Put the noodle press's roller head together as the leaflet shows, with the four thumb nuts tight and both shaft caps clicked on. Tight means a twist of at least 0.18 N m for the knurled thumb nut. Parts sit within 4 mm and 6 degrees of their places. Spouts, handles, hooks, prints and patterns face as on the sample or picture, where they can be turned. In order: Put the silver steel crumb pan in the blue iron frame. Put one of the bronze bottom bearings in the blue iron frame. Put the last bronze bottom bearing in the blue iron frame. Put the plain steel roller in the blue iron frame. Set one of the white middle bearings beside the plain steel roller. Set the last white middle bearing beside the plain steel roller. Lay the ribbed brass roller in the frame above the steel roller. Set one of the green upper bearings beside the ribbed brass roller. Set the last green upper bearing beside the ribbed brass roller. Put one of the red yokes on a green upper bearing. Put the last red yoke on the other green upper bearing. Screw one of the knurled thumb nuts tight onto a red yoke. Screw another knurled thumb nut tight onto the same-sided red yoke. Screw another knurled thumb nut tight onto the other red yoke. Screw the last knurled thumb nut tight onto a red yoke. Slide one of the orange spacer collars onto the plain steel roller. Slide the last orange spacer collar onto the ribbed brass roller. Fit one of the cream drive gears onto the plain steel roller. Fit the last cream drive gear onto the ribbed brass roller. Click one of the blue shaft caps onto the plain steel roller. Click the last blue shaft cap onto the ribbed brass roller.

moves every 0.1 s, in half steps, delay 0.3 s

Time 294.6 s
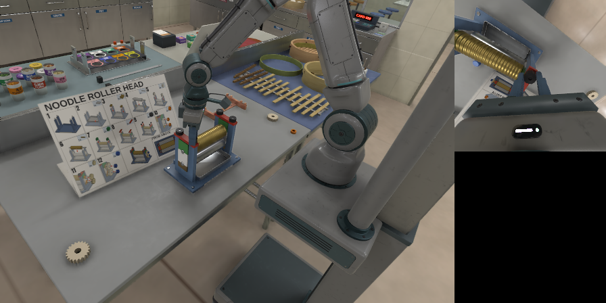C539 R490637421501600500482500402025e550515429

R499500502500606500500e497496476
R499500502502606501500
R499500502502606501500
R501500503500606500500
R501500503500606500500
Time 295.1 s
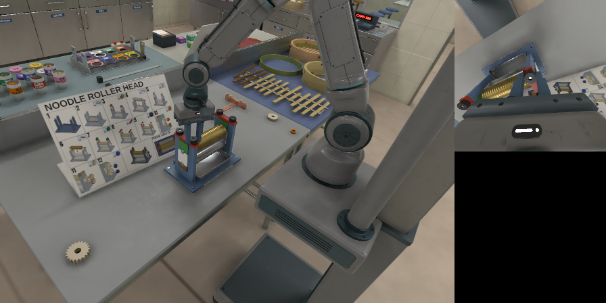C539 R490637421501600500407501462025e549513421

R501500503502606501500
R501500503502604501500
R501500503500604500500
R501500503500606500500e497500479
R501500503500600500511
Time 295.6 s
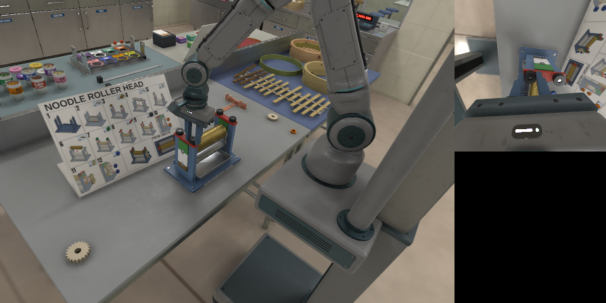C539 R490637421501600500419500558025e548512413

R501500503500562500500
R500500500
hold
R501500498500492500500
R500500500500458500500
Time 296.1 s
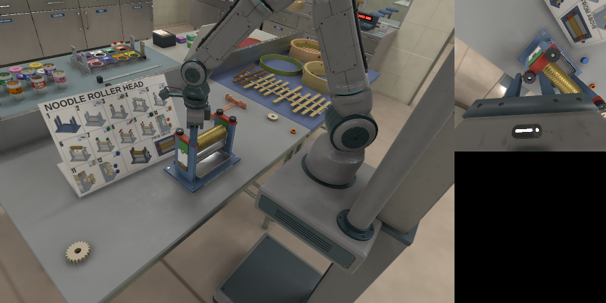C539 R490637422500600500491500600036e547512407

R500500500500420500500
R500500500500402500500
R500500500500398500500
R500500500500398500500
R500500500500398500500
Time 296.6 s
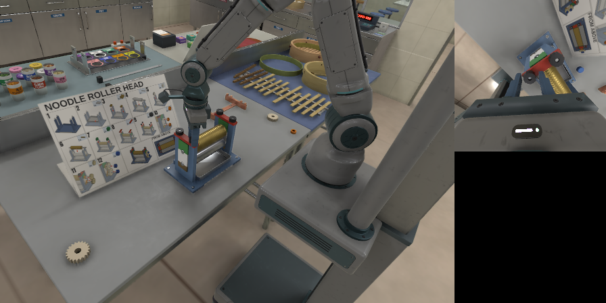C539 R490637421501600500462500593036e547512409

R502500501500398500500e504502531
R502500501500398500500
R500500500500400500500
R500500500500400500500
R500500500500398500500
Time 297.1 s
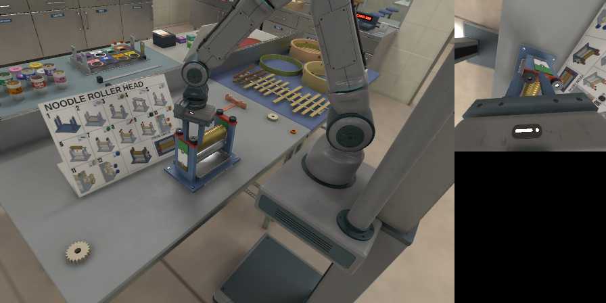C539 R490637421501600500401501512036e549513418

R500500500500398500500
R500500500500398500500e503508535
R500500500501398498500
R499500502501400498500
R500500500500400500500
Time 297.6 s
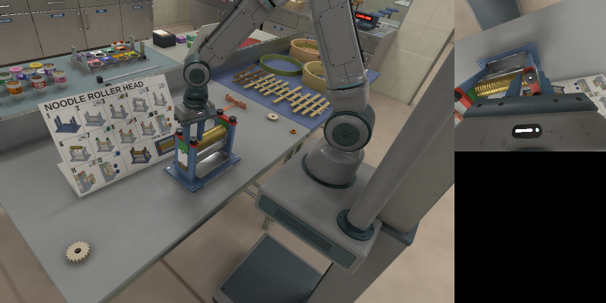C539 R490637421500600500434500425036e550514426

R500500500500398500500
R502500501500398500500e506514541
R500500500500400500500
R500500500498400499500
R500500500500398500500
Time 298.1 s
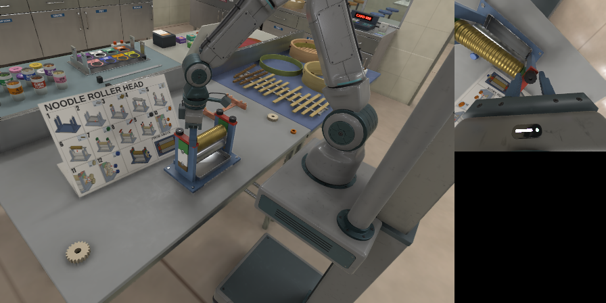C539 R490637421501600501524501403036e551517435

R500500500500398500500
R500500500500398500500
R500500500500400500500
R500500500500400500500e502528546
R501500498500406500500
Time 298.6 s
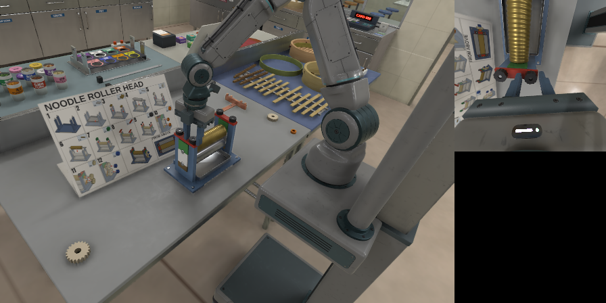C539 R490637421501600500589500455036e552520443

R500500500500440500500
hold
hold
R502500501500502500484
hold
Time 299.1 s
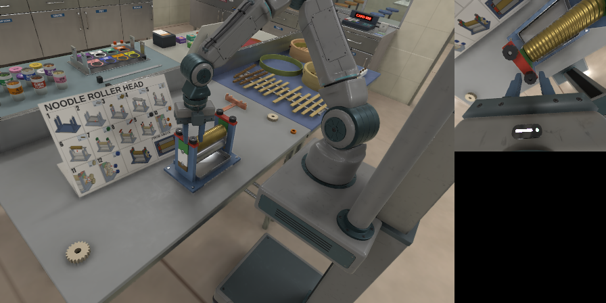C539 R490637421501600500593499536036e553526453

R500500500500500500500
hold
hold
hold
hold
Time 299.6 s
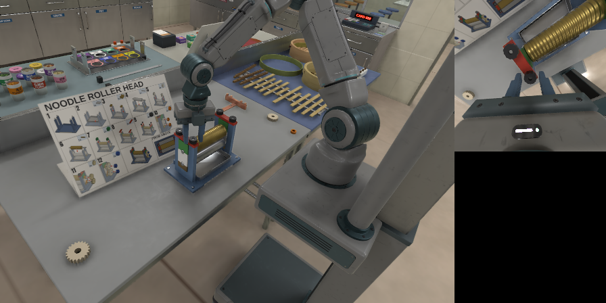C539 R490637421501600500593499537036e553526453

hold
R500500500500500500493
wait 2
R500500500500546500504
R500500500500592500500
R500500500500608500500
R500500500500610500500
R500500500500610500500e497480458
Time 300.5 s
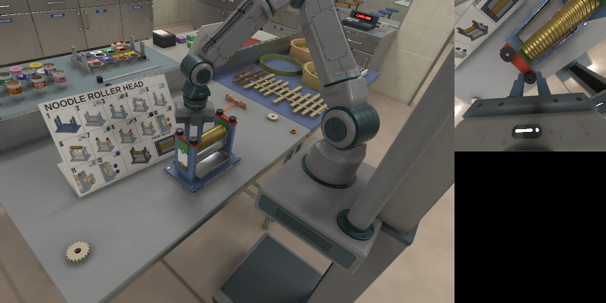C539 R490637421501600500599499514025e552525452

R500500500500610500500
R500500500500610500500
R500500500500608500500
R500500500502608501500
R499500502500610500500
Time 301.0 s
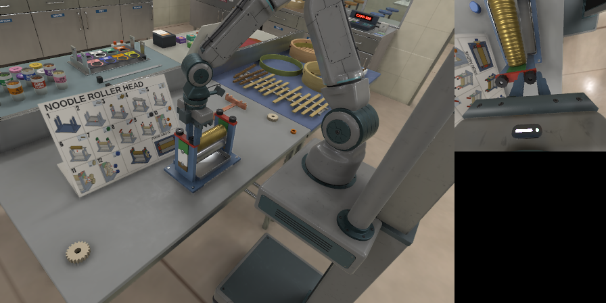C539 R490637421501600500553499415025e551518437

R499500502500610500500e496492469
R499500502500608500500
R499500502500608500500
R499500502500610500500
R499500502500610500500
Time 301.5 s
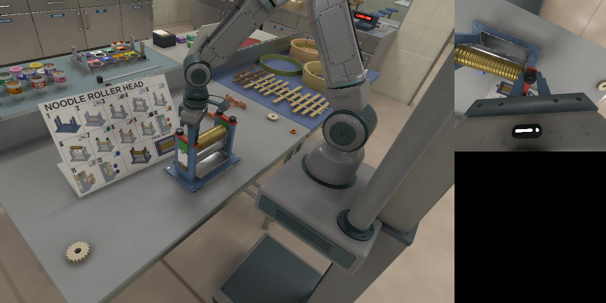C539 R490637421501600500464500407025e550515429

R499500502500610500500
R499500502500610500500
R499500502500608500500e495498475
R499500502500608500500
R499500502500610500500
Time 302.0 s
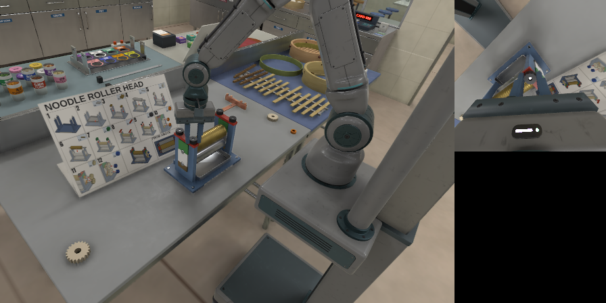C539 R490637421501600500401501484025e549513420

R499500502501610498500
R499500502501608498500
R501500503500608500500
R501500503500602500511
R501498503500564500500e499500488
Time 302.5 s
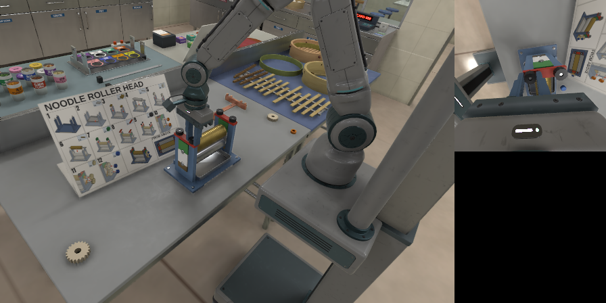C539 R490637421501600500444500583025e547513410

R500500500500522500500
hold
R501500498501492498500
R501500498501456498500
R500500500500418500500
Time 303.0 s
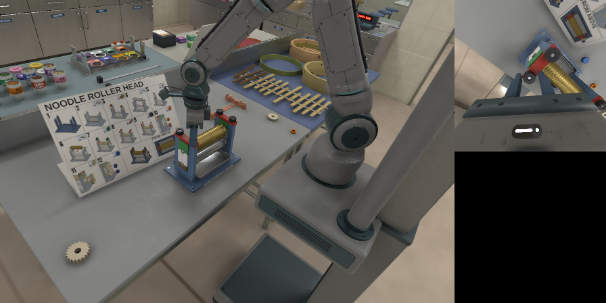C539 R490637422500600500490500599036e547513407

R499500502499402502500
R502500501500398500500
R502500501500398500500
R500500500500398500500e506502532
R500500500500398500500
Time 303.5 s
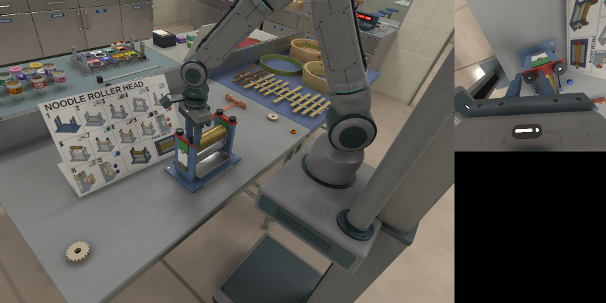C539 R490637422501600500435500576036e547513410

R500500500500398500500
R501500498500400500500
R500500500500400500500
R500500500500398500500
R500500500501398498500
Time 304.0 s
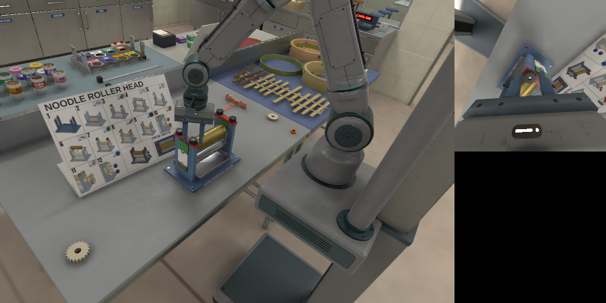C539 R490637421500600501401500489036e549513418

R500500500501398498500e502506537
R500500500498398499500
R501500503498400499500
R500500500500400500500
R501500498500398500500
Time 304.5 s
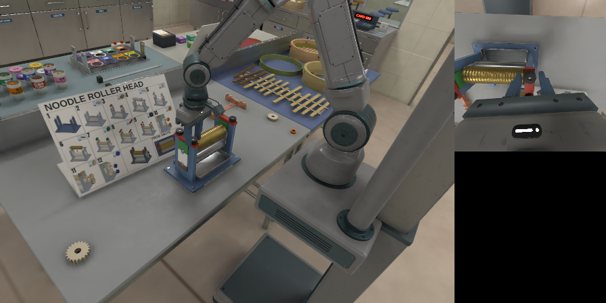C539 R490637421501600501452501412036e550514426

R500500500500398500500
R499500502500398500500
R500500500500398500500e504518540
R500500500500398500500
R502500501500400500500
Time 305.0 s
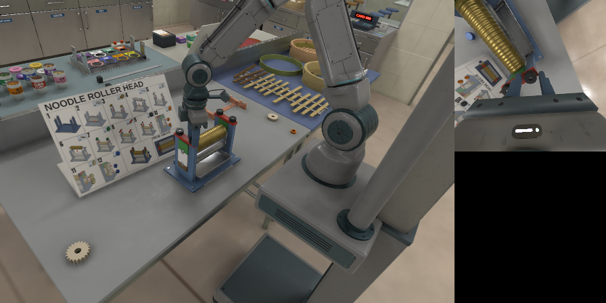C539 R490637421501600500545500411036e551517435

R500500500500400500500
R500500500500398500500
R500500500500398500500e502528548
R500500500500406500500
R500500500500442500500
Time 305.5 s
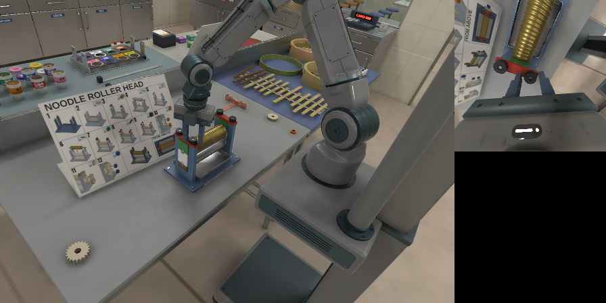C539 R490637421501600500600499496036e552523448

R501500498500480500500
hold
R500500500500500500484
hold
hold
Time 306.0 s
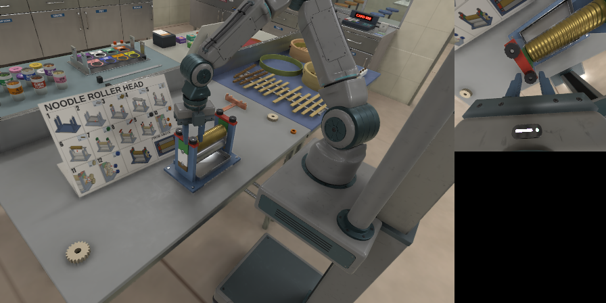C539 R490637421501600500592499540036e552527454

hold
R500500500500508500492
R500500500500546500500
R500500500500588500500
R500500500500606500500
R500500500500610500500
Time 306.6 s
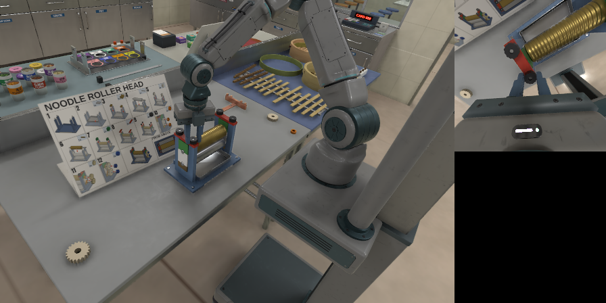C539 R490637421501600500592499538025e552526454

R500500500500610500500e497480458
R500500500500610500500
R500500500500608500500
R500500500500608500500
R500500500500610500500
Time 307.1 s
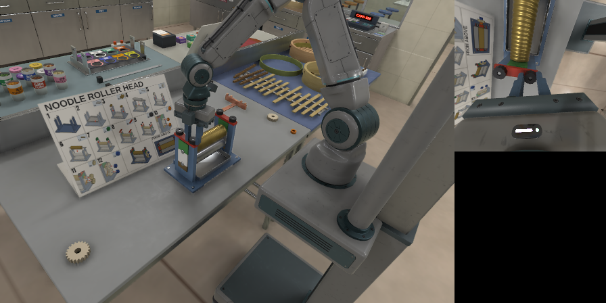C539 R490637421501600500585499448025e552520442

R500500500500610500500
R500500500500610500500
R500500500501608498500e495492470
R500500500501608498500
R500500500500610500500
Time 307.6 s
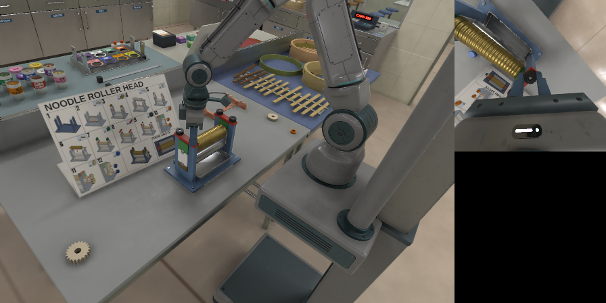C539 R490637421500600500498500400025e550515431

R499500502502610501500
R499500502502608501500
R499500502500608500500
R500500500500610500500
R500500500500610500500
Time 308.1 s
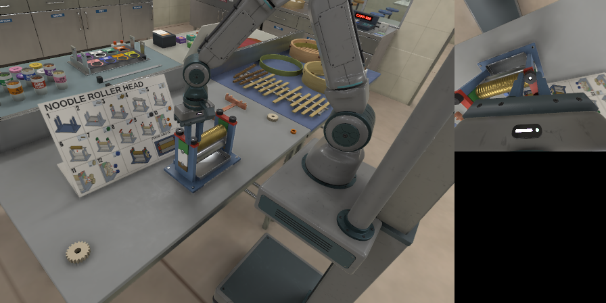C539 R490637421501600500413501451025e549513422

R500500500500610500500e497498476
R500500500502608501500
R499500502500608500500
R499500502500610500500
R499498502500602500511
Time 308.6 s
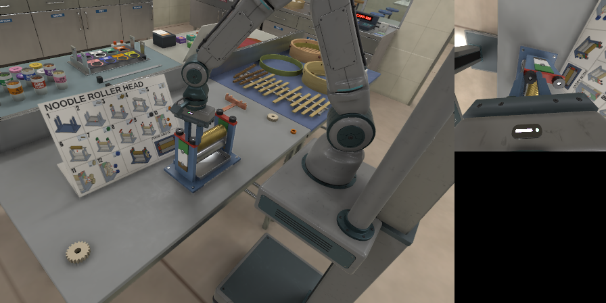C539 R490637421501600500419501559025e547513412

R499498502500564500500
hold
hold
hold
hold
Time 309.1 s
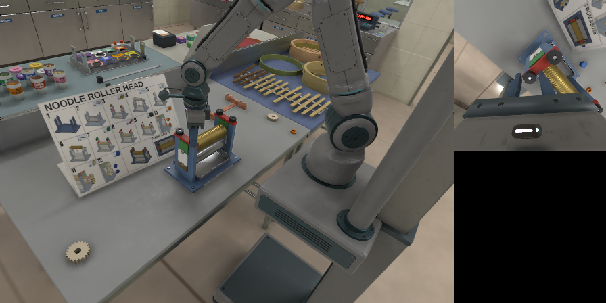C539 R490637421500600500485500599036e547512407

R501500498500458500500
R501500498500414500500
R502500501500398500500e504500531
R502500501500398500500
R500500500500398500500
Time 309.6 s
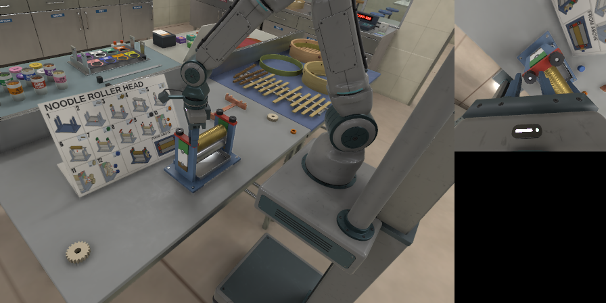C539 R490637421501600500456500590036e547512409

R500500500500398500500
R500500500500398500500
R500500500500398500500
R500500500500398500500
R500500500500398500500e505506534
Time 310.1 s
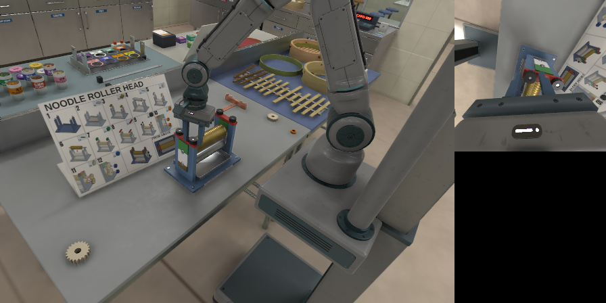C539 R490637421501600500403501524036e548513415

R500500500500398500500
R499500502500398500500
R500500500500398500500
R500500500500398500500
R502500501500398500500
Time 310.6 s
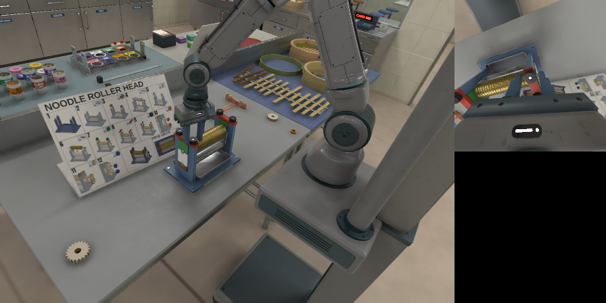C539 R490637421500600500426501433036e549514423

R500500500500398500500
R500500500501398498500e502514539
R500500500501398498500
R500500500500400500500
R500500500500400500500
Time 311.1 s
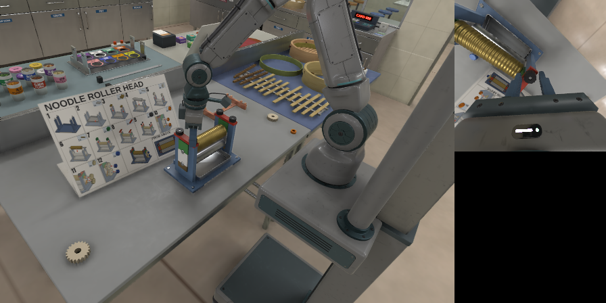C539 R490637421501600500513500401036e550516431

R500500500500398500500
R499500502500398500500
R502500501500398500500e504524549
R502500501500398500500
R500500500498398499500
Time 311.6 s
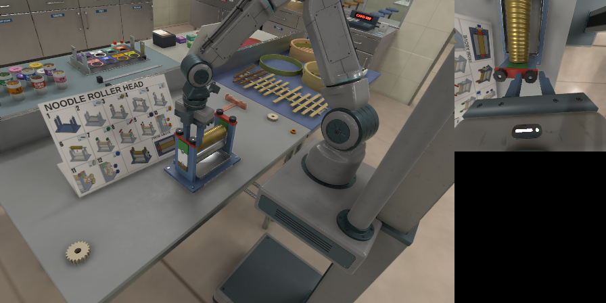C539 R490637421501600501589500454036e551520442

R500500500500406500500
R500500500500442500500
R500500500500480500500
hold
R500500500500500500484
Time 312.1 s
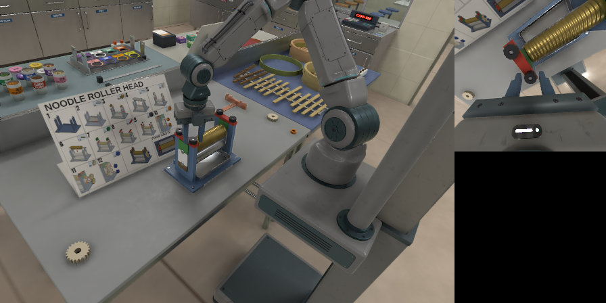C539 R490637421501600500591499542036e553526454

hold
hold
hold
R501500498500508500492
R501500498500544500500
R501500498500584500500
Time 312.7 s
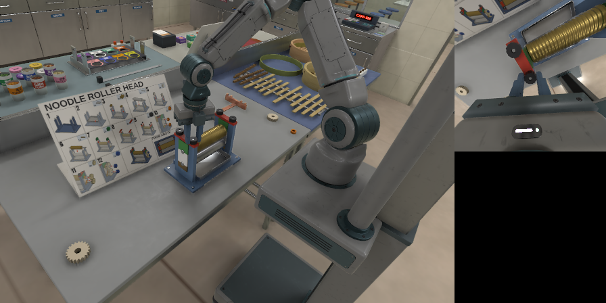C539 R490637421501600500589499545025e553527455

R501500498500602500500
R500500500500606500500
R500500500500606500500e498480461
R498500499500604500500
R500500500500606500500
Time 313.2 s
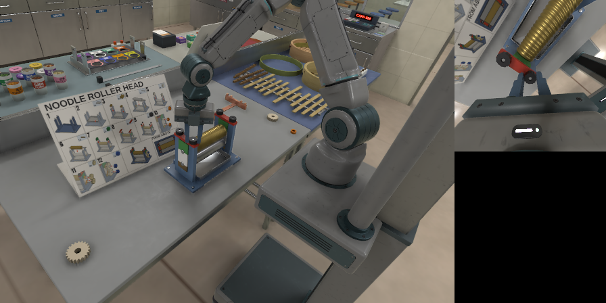C539 R490637421501600500600499495025e552523448

R500500500500606500500
R500500500500608500500
R500500500500608500500
R500498500500606500500
R500498500500606500500e497492470
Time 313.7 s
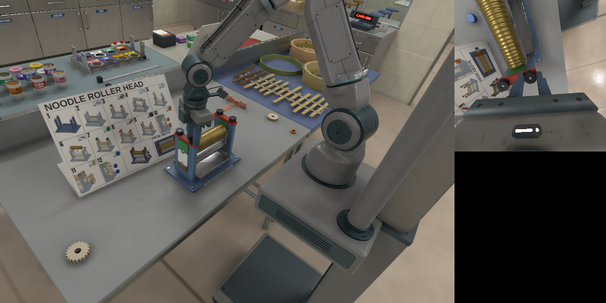C539 R490638421501600500550500414026e551518437

R500500500500606500500
R500500500500606500500
R500500500500608500500
R500498500500606500500
R500498500500606500500
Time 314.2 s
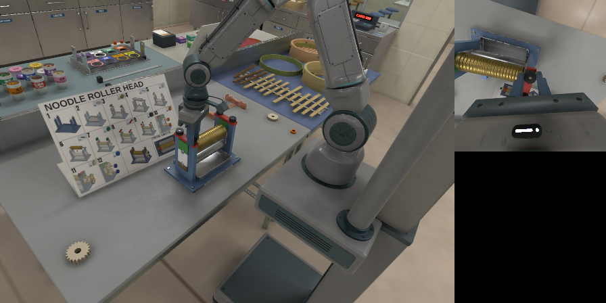C539 R490638421501600500455500411026e550515427

R500498500500608500500
R500500500500606500500
R500500500502608501500e497496476
R500500500502606501500
R500500500500606500500
